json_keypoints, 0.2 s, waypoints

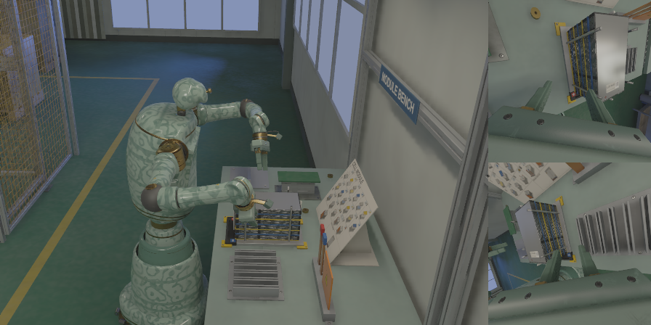R 421 -491 246, 26 52 -81, 1 -84 -54, 34. L 457 -14 215, 10 -49 -86, -35 -83 43, 65. Base. Camera 400 -1956 1155, -1 90 -43, 100 2 2
{"right": {"points": [389.1, -554.0, 343.1, 420.4, -468.4, 260.5, 421.0, -513.7, 231.4]}, "left": {"points": [444.9, 45.0, 318.3, 442.3, -49.4, 232.9, 472.2, 21.4, 196.2]}, "base": [0.0, 0.0, 0.000]}

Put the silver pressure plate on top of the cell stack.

{"right": {"points": [389.9, -554.3, 343.7, 421.1, -468.8, 260.9, 421.7, -514.1, 231.9]}, "left": {"points": [441.7, 134.0, 285.5, 404.8, 67.5, 183.3, 463.8, 124.4, 160.5]}, "base": [0.0, -0.1, 0.000]}
